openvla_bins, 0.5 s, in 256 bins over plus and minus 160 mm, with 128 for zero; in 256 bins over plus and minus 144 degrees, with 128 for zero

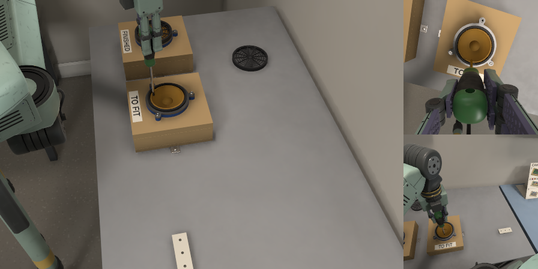R -120 -210 961, 0 64 77, 46 68 -57, 31. Base. Camera 873, 0 -64 -77

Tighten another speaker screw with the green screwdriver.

124 113 141 128 94 88 39 128 128 128
